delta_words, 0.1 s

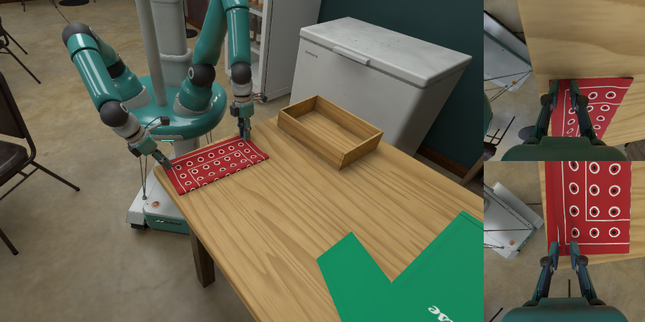R -236 647 684, 45 89 12, 53 -16 -83, 20. L 29 651 855, 8 99 -14, 53 -16 -83, 20. Camera 1470, 2 68 73, 100 -3 0

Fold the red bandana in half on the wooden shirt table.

R down 2 near 1 tipaway 3 tipleft 2 open 1 L right 1 down 1 near 1 tipaway 4 tipleft 3
